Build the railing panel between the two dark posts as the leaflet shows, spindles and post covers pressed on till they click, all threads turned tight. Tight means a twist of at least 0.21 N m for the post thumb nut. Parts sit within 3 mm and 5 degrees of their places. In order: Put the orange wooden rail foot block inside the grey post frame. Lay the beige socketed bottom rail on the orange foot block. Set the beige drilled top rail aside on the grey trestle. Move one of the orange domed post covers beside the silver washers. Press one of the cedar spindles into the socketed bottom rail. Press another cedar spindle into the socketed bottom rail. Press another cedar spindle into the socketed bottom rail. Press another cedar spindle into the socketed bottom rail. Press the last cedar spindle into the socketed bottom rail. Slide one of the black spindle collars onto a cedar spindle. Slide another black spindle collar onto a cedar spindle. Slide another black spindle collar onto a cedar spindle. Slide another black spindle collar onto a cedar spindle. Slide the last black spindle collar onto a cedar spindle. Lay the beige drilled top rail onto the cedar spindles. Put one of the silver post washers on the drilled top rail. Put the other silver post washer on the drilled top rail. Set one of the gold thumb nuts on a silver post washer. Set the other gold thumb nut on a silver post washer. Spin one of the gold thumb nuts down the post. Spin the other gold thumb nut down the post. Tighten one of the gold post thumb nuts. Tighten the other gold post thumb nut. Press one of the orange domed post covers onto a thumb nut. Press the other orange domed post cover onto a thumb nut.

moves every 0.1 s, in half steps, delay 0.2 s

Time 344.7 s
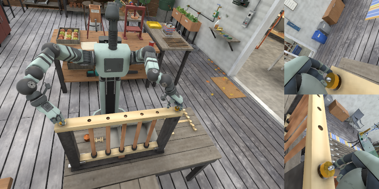C543 R421663362499600500590501457040t513505604i512578605m505537562r492534555e391619444 L572665401499600501401499516039t513495605i512423605m505464562r492466555e527616469

R484498521 L479498517i501508501
R489498528i501491501 L483498524i499509501
R498498532i502491501 L491498531i498510500
R506498535i503492501 L500500536i497509500
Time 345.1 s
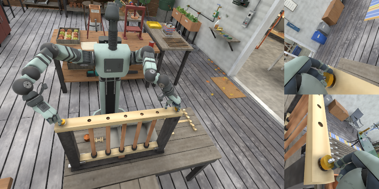C543 R418663362499600499590500456039t513505604i511577605m505537562r492534555e389618445 L568665399500600501401499517039t513495605i515422605m505464562r492466555e526615470

R517498534i504496500 L511500537
R524498526i503501500 L517500530i497499500
R527500514i502504500 L523504520i498495500
R524500504i500506500 L520504510i498494500
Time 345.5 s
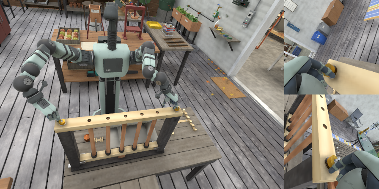C543 R416663367500600499590500456034t513505604i512565606m505537562r492534555e386615450 L566664404500600501401500517032t513495605i514435606m505464562r492466555e528610474

R521502497i499508500 L521504503500500500500i499491500
R519502493i499510500 L521504498i499490500
R517502485i498511499 L522504491i500489499
R513502480i498511499 L517502485i501490499
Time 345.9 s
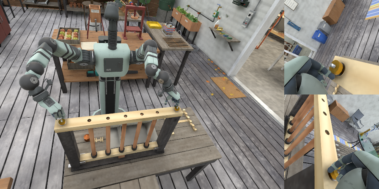C543 R421663369499600499590500456034t513505604i515566606m505537562r492534555e387614450 L570664407500600501401499516033t513495605i511435605m505464562r492466555e530609476

R503500479i497509499 L510502480i502492499
R494500478i497505499 L502500481i502498500
R489498486i499499500 L495498485i501503501
R485496492i500496500 L490496489
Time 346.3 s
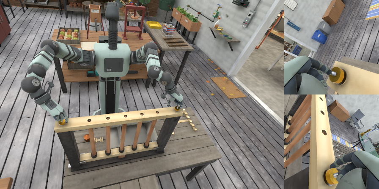C543 R424664365499600500590501457040t513505604i513578605m505537562r492534555e390616446 L573665404499600501401499516038t513495605i512423605m505464562r492466555e530612473

R483494497i501495501 L486498494
R483498502500502500500 L485500496i500505500
R480500505i501494501 L480500501i500506500
R479500512i500492501 L479500508i500507500
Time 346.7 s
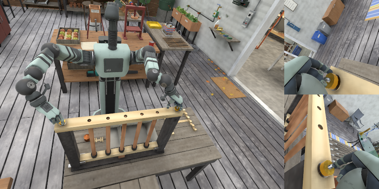C543 R421664362499600500590500457040t513505604i512578605m505537562r492534555e391619444 L572665401500600501401499516039t513495605i513422605m505464562r492466555e527615470

R483500519i500491501 L478498515i500509501
R488500526i501490501 L482498522
R495498531i503489501 L488498530i499511501
R504498536i504490501 L498498537i498510500
